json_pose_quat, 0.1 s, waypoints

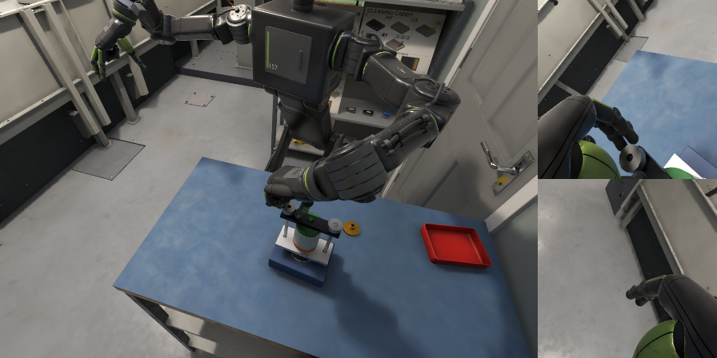R 438 -376 270, -1 0 -100, 92 -39 -1, 96, tips 15 -12 123, 24 105 124, 6 106 125, -10 40 66, -21 39 60. L 532 285 204, 0 0 -100, 16 99 0, 30, tips 15 -24 125, 24 -69 126, 6 -69 125, -10 -40 66, -22 -39 59. Base. Camera 829 422 639, -57 -37 -74, -57 82 2
{"right": {"position": [0.438, -0.376, 0.270], "rotation": [0.003, -0.833, -0.553, 0.003], "gripper": 0.096, "thumb": [0.015, -0.012, 0.123], "index": [0.024, 0.105, 0.124], "middle": [0.006, 0.106, 0.125], "ring": [-0.010, 0.040, 0.066], "little": [-0.021, 0.039, 0.060]}, "left": {"position": [0.532, 0.285, 0.204], "rotation": [0.002, -0.080, -0.997, 0.002], "gripper": 0.030, "thumb": [0.015, -0.024, 0.125], "index": [0.024, -0.069, 0.126], "middle": [0.006, -0.069, 0.125], "ring": [-0.010, -0.040, 0.066], "little": [-0.022, -0.039, 0.059]}, "base": [0.000, 0.000, 0.000]}

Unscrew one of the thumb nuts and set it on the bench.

{"right": {"position": [0.438, -0.375, 0.271], "index": [0.023, 0.106, 0.124]}, "left": {"rotation": [0.002, -0.074, -0.997, -0.001], "gripper": 0.025, "thumb": [0.015, -0.026, 0.125], "index": [0.024, -0.067, 0.126], "middle": [0.006, -0.068, 0.125], "little": [-0.021, -0.039, 0.059]}, "base": [0.000, -0.001, -0.001]}
